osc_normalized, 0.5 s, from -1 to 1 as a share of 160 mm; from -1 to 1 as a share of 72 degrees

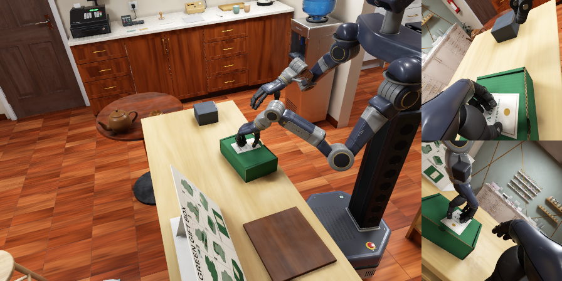R 471 -108 171, 34 11 -93, 88 31 36, 96, tips 15 -12 123, 21 105 124, 4 106 125, -13 107 122, -27 103 103. L 575 41 88, 0 0 -100, -78 62 0, 29, tips 15 -25 124, 21 -69 126, 4 -69 125, -12 -70 122, -27 -72 109. Base. Camera 789 1099 914, -3 -80 -60, -99 10 -7

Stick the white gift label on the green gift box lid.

[-0.142, -0.716, 0.053, -0.033, 0.112, 0.013, -1.00, 0.000, 0.000, 0.000, 0.000, 0.000, 0.000, 0.000, 0.000, 0.000, 0.000, 0.000, 0.000, 0.000, 0.000, 0.000, -0.182, -0.045, 0.072, -0.001, -0.002, -0.049, 0.39, 0.000, 0.000, 0.000, 0.000, 0.000, 0.000, 0.000, 0.000, 0.000, 0.000, 0.000, 0.000, 0.000, 0.000, 0.000, 0.000, 0.000, 0.000]
